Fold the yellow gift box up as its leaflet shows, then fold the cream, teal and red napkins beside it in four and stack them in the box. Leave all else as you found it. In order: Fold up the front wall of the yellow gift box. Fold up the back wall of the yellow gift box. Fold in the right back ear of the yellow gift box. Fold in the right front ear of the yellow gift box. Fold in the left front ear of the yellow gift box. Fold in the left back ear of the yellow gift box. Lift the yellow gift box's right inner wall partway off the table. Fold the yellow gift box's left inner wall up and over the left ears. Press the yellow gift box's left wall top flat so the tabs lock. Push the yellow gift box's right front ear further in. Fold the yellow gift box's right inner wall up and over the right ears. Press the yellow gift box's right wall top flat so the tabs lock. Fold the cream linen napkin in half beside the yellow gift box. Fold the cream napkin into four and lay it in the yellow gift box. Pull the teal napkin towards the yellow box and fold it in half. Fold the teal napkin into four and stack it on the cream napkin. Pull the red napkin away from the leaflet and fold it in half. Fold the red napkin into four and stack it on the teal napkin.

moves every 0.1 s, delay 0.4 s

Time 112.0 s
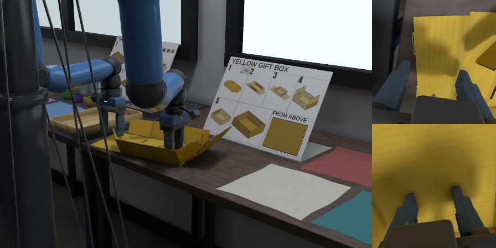C517 R493643626500600500549500587051e477573549 L438639660500600491579495438066e390574601

L506502499
L505501499500500498500
L504499499505500494500
L503497499510500489500
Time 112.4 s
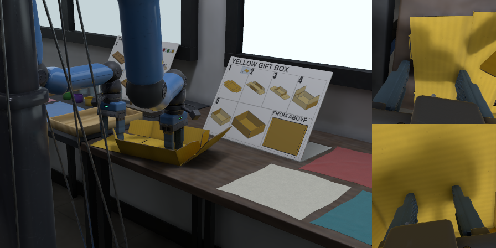C517 R493643626500600500549500587051e477573549 L439643659500600492579495438067e390574601

L503496499512499486500
L503496499512499486500
L504496499512499487500
L504496500512498489500
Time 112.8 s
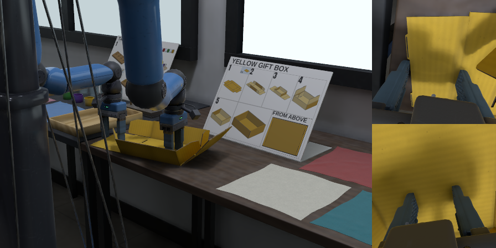C517 R493643626500600500549500587051e477573549 L440643659503600496579495439067e389574599

L505497501508493493500
L506499502503488497500
L505500502500487499500
L505499502499490500500
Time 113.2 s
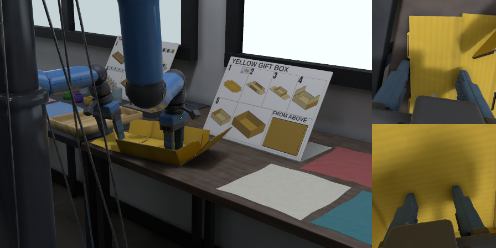C517 R493643626500600500549500587051e477573549 L440641659522596515579492439067e379573587

L504495500497497501500
L505489498496502501500
L506485497497503500500
L508483496
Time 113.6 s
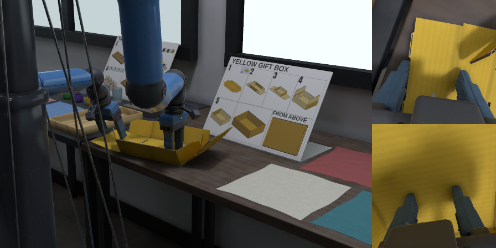C517 R493643626500600500549500587051e477573549 L441640659524593526587492451067e376573584

L509480496
L510478495
L513477494
L516477493
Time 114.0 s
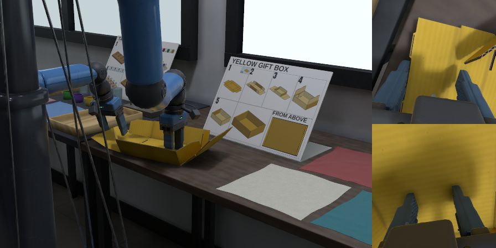C517 R493643626500600500549500587051e477573549 L442636659522595523587492452067e377573585

L518478492
L519480491
L520483491
L518486491
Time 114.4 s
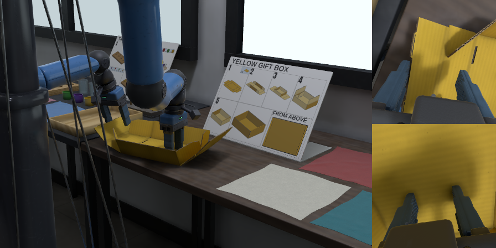C517 R493643626500600500549500587051e477573549 L446626657522595523587492452067e377573587

L512492495
hold
hold
hold
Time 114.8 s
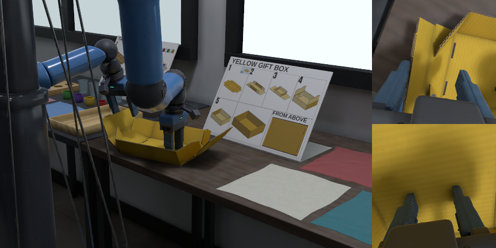C517 R493643626500600500549500587051e477573549 L453618652522595523587492452067e378574590

L507496497500500500491
L514492493
L517492492
L517495492
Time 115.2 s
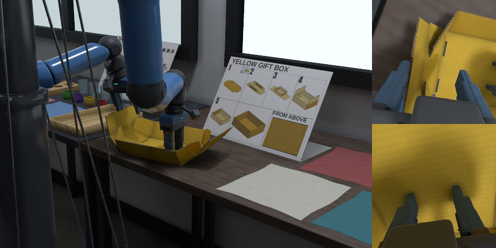C517 R493643626500600500549500587051e477573549 L456616651522595523587491452067e379574591

L517497492500500500492
L518499491
L520501490499500499494
L519503491
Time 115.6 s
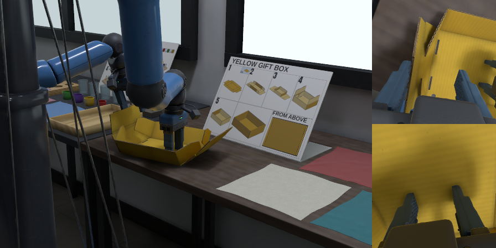C517 R493643626500600500549500587051e477573549 L460613648522595523587491452058e381574594

L512502495
L504501499500500500500
hold
hold
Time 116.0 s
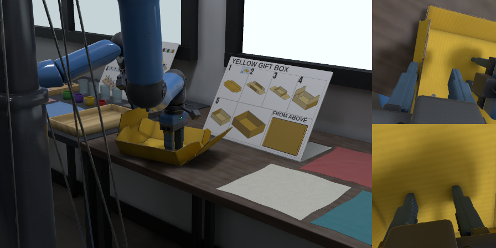C517 R493643626500600500549500587051e477573549 L467612644522595523587491452045e385574596

hold
L483500511
L467499520
L463499519498501500500
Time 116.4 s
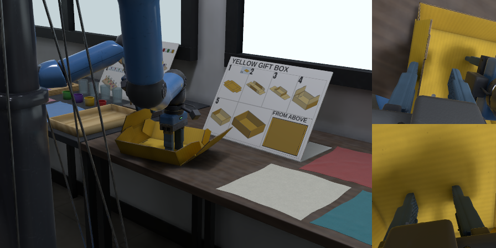C517 R493643626500600500549500587051e477573549 L471612642522595523587491452044e387574597

L466498515497501500503
L469498514496501501500
L470499515496501501500
L469501516496500501500
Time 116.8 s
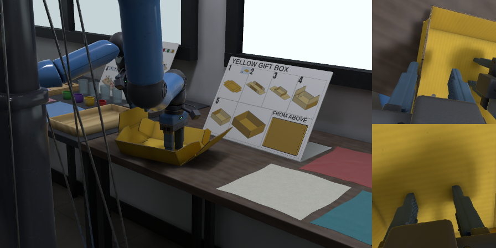C517 R493643626500600500549500587051e477573549 L463612646522595523587491452044e382574595

L469503516497500501500
L470505516497501501500
L471507516496501501503
L472510516496501502500
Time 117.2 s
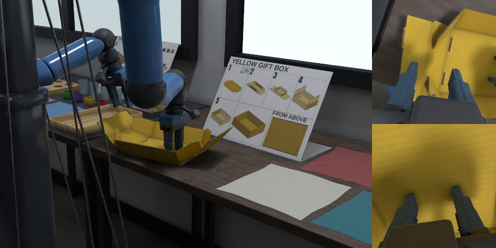C517 R493643626500600500549500587051e477573549 L449611653523596517586488451047e379574590

L475512514497501502500
L485509509498500501500
hold
hold
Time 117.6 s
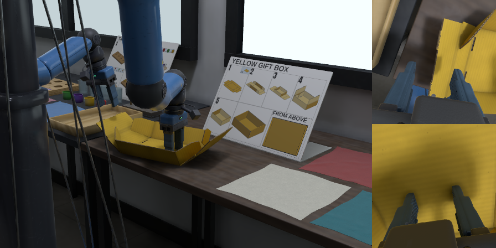C517 R493643626500600500549500587051e477573549 L435613660522597511586486450050e381574587

hold
L502511501
L503522500
L504523499
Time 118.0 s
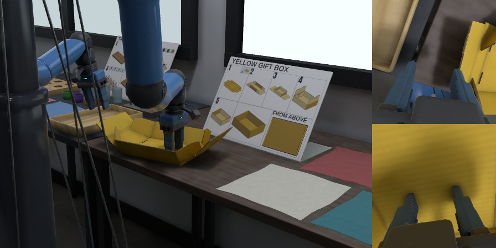C517 R493643626500600500549500587051e477573549 L428616663521597508586485450050e383574588

L506518498
L512504494
L518491491
L521484489
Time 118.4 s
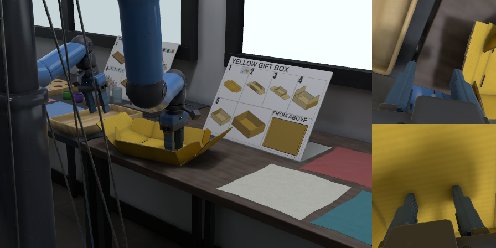C517 R493643626500600500549500587051e477573549 L429621663521598508586486450050e383574587

L523484488
L524486488
L525489488
L524492488
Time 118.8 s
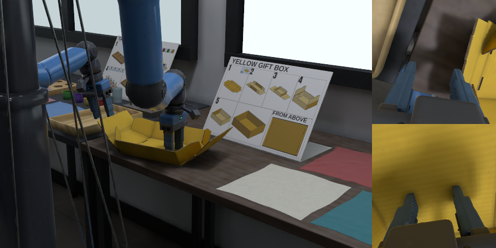C517 R493643626500600500549500587051e477573549 L433623660521597508586486450050e381574587

L522495489
L520498490
L519500491
L517502492
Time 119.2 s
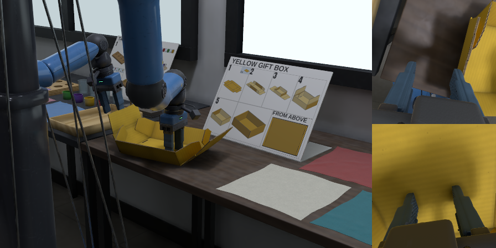C517 R493643626500600500549500587051e477573549 L443617654521598508586486451050e381574590

L516504493
L514506493
L512507494
L507505497
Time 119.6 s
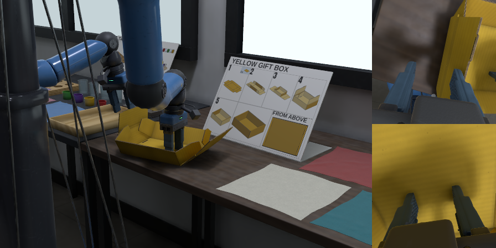C517 R493643626500600500549500587051e477573549 L452615649521597508586486450050e382574593

L502503500
hold
hold
L501497501496500496500
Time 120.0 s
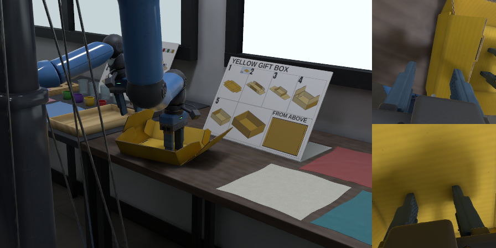C517 R493643626500600500549500587051e477573549 L458616646521597508586486451050e383574594

L503491500493500491500
L503488500493501491500
L501489501494501493500
L499493502496500496500
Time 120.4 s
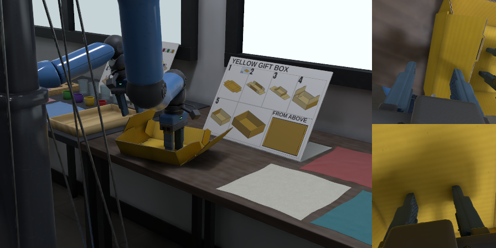C517 R493643626500600500549500587051e477573549 L459617646522597507585484451050e383574594

L497497503
hold
L499500502
hold
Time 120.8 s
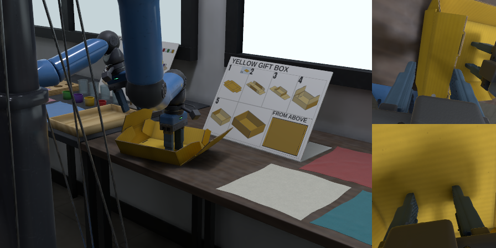C517 R493643626500600500549500587051e477573549 L459612645533594498582470452050e383574593

hold
L497509503498501505493
L493518505497502510500
L493519505497502509500
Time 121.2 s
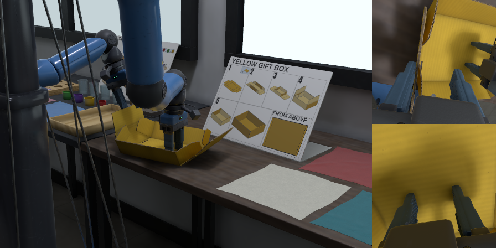C517 R493643626500600500549500587051e477573549 L458612646534594497582469453050e383574593

L494516504497502506500
L494510504498501505500
L495507504498501505493
L498505503
